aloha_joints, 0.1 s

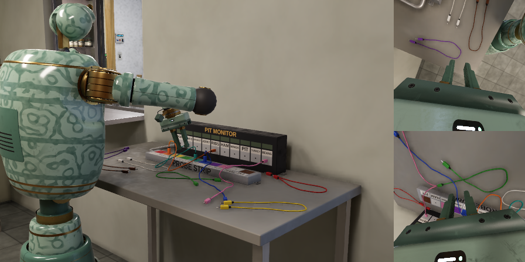R joints 85 39 -86 117 114 -130 -80, 444 -195 955, 16 -26 -95, -38 87 -30, 23. L joints 120 89 -98 120 145 -109 -8, 367 367 1083, 6 -29 -96, -98 -22 0, 23. Torso joints 328. Base. Camera -720 -1398 1311, 71 68 -18, 70 -72 0
[2.091, 1.546, -1.708, 2.100, 2.534, -1.910, -0.140, 0.21, 1.487, 0.683, -1.505, 2.046, 1.994, -2.272, -1.405, 0.21, 0.328, 0.000, 0.000, 0.000]

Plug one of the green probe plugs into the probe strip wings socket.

[2.091, 1.546, -1.708, 2.100, 2.533, -1.910, -0.140, 0.21, 1.502, 0.695, -1.526, 2.046, 1.969, -2.246, -1.269, 0.21, 0.328, 0.000, 0.000, 0.000]
